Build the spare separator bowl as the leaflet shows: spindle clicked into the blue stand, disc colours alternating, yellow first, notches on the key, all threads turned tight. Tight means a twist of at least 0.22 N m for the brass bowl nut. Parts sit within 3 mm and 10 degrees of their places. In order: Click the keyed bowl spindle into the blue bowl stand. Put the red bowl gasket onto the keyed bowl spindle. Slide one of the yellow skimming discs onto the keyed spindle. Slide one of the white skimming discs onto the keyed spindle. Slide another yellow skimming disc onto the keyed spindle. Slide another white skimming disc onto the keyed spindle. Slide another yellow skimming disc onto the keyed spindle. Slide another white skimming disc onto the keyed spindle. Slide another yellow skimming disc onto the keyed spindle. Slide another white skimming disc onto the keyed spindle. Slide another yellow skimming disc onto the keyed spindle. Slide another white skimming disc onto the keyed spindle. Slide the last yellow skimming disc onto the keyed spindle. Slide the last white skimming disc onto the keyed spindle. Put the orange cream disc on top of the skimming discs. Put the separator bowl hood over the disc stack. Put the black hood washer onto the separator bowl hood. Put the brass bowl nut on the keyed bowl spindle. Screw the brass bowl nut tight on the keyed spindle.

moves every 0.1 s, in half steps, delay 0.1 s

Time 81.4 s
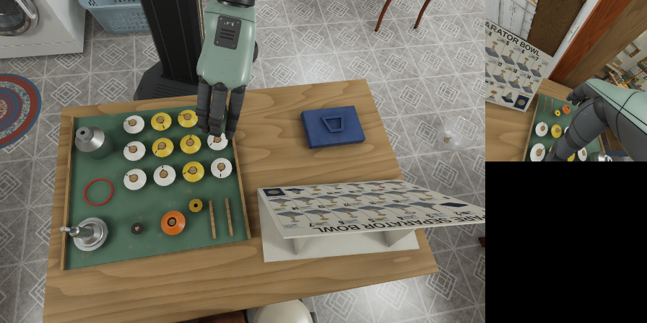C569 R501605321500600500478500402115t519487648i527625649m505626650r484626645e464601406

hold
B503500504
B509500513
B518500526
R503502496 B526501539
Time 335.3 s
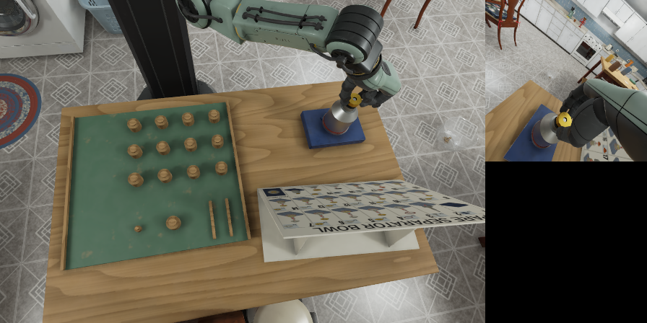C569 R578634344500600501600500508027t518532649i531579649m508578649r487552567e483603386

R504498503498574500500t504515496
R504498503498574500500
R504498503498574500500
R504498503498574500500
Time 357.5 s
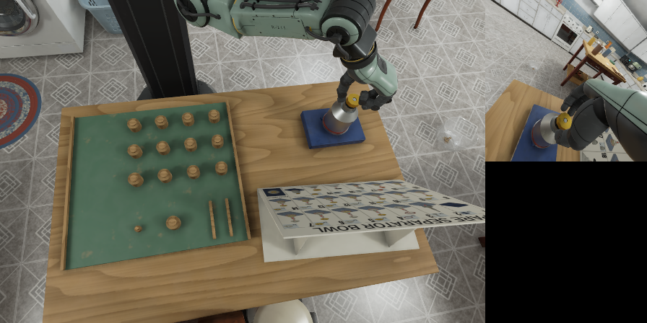C569 R578635344500600499600500493042t519526648i531587650m508587650r487549580e481607390

R498500498504426501500
R500500498502430500500
R500500500502434500500
R500498502502438502500
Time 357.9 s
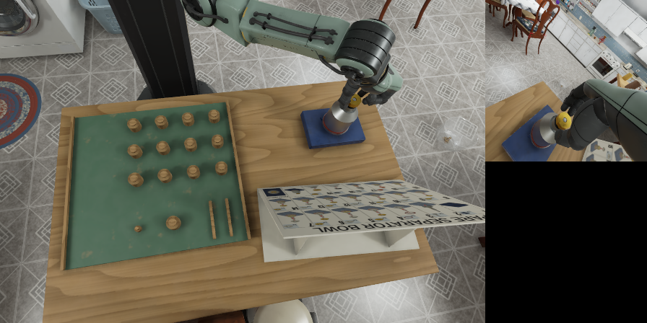C569 R578635344501600499591500541042t519526648i531587650m508587650r487549580e487597380

R498498500502452502500
R498498500502462500500
R498498500502466500500
R500498498500468500500
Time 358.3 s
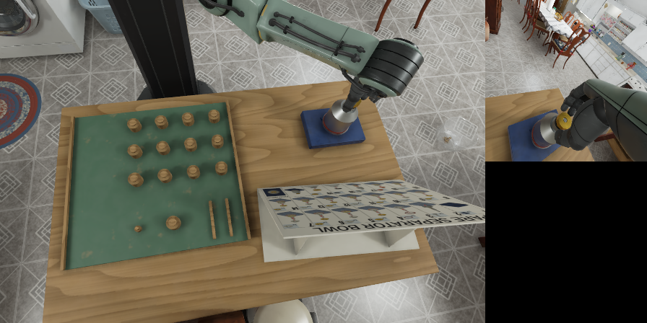C569 R578635344500600500566500575042t519526648i531587650m508587650r487549580e494584373

R500500500500468500500
R500500500500476500500
R500498500
hold
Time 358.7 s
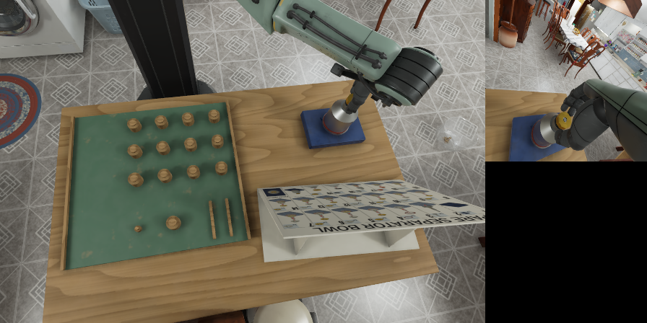C569 R578635344500600500550500587042t519526648i531587650m508587650r487549580e500571369

hold
Ri500498500m500499500
Rt501504500i500495500m500496500
Rt501507500i500494500m500495500
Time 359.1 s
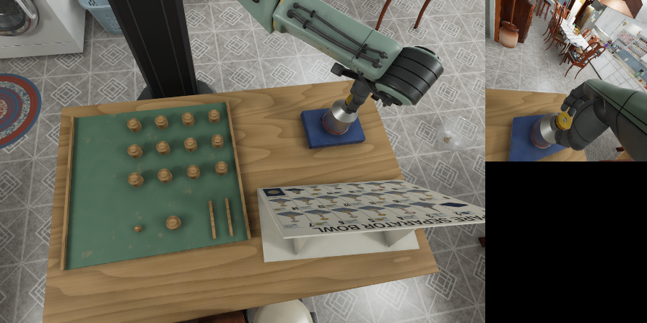C569 R578635344500600500550500586041t519526648i531586650m508586650r487549580e500571369

Rt500509500i500494500m500495500
Rt500504500i500494500m500495500
Rt500498500m500495500
Rt501504499i500497499m500498499r500500499
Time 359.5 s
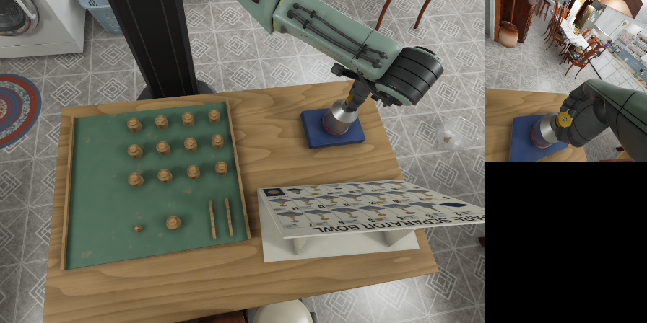C569 R578635344500600500550500586030t519531649i531580651m508580650r487549580e500571369

Rt501511497i499495498m500497498r500500496
Rt501514497
R500500500500510500500t501511498r500500496
R500498500500524500500i499494499m500497499r500500497
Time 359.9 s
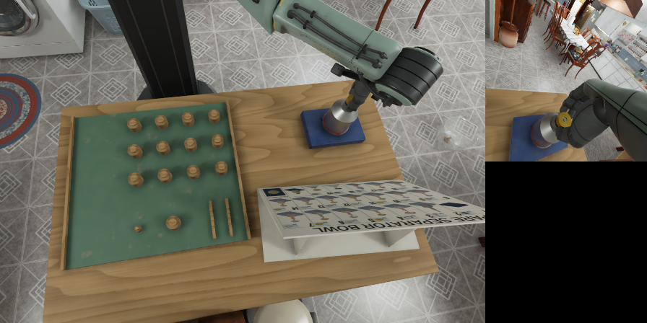C569 R578635344500600500551500586028t520532648i531579650m508579649r487549576e500571369

R500498502500532500500t501510498r500500497
R500498502500534500500m500496499r500500497
R500498502500534500500t502511497r500501497
R500500500500536500500t503513497i499493498m500495499r500501497
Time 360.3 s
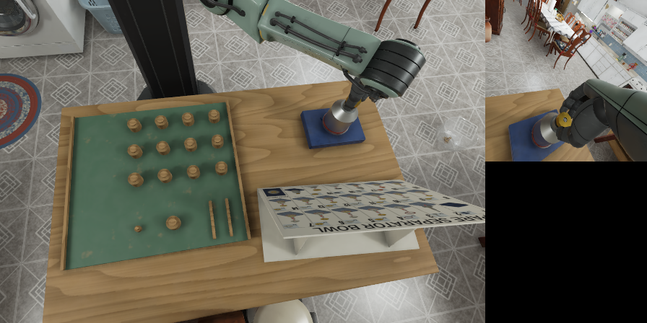C569 R578635344500600500568500574027t518532648i531578650m508579649r487549573e495583373

R500500500500546500500t503515496m500495498r500501497
R500500502500558500500t502512497m500496499r500501497
R500500502500566500500t502513497
R500498502500570500500t503515497i499493498m500495499r500501498
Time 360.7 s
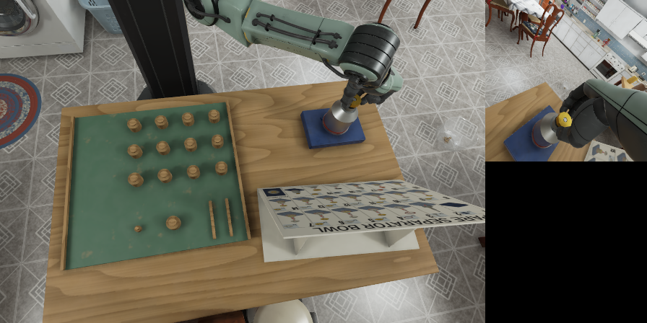C569 R578635344500600500592500539027t518532648i531578650m508578649r487550569e488595379

R502500502498572500500m500495498r500501499
R502500502498572500500
R502498502498572500500
R502500502498574500500
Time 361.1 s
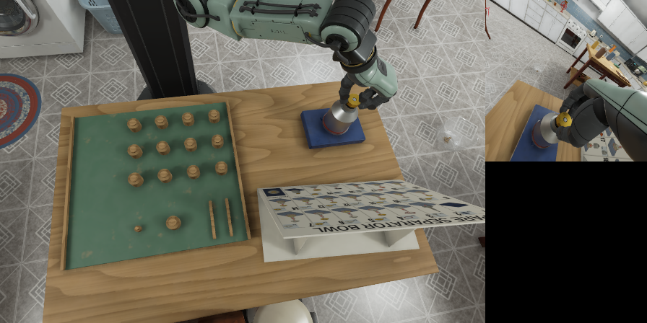C569 R578635344500600501599500485027t518533648i531578650m508579649r487551567e481606389

R502500502498574500500
R502500502500572502500
R504500503500572502500
R504500503498574502500
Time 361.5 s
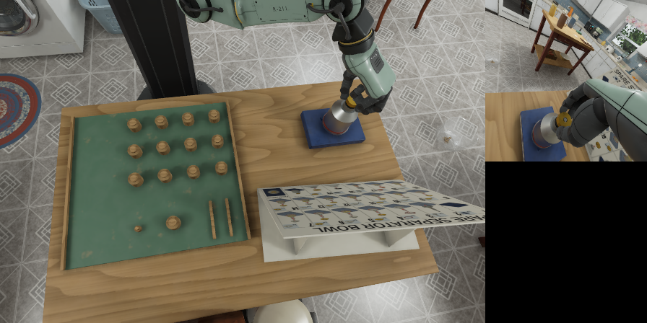C569 R578635344500600501576500435027t518533649i531578650m508579649r487551567e481610397

R502498502498574502500
R504498501498574502500t505514496i498492498
R504500501500576502500
R504498501500578502500
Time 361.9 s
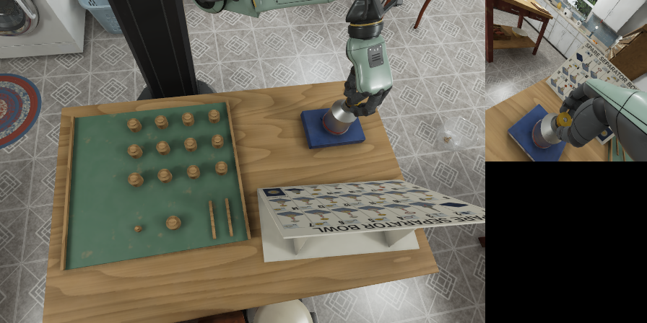C569 R578635344501600501529500404027t518533648i531578650m508579649r487551567e488607402

R504498501500576502500
R504498501499570504500
R504498501499566504500
R502498500500558502500
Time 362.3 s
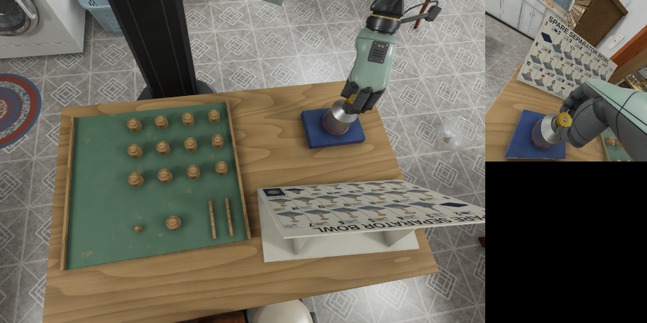C569 R578635344501600500474501403027t519533648i531578650m508579649r487551567e500596402

R502498500500544502500
R504498501500536502500
R502498500502534502500
R502498500502532500500
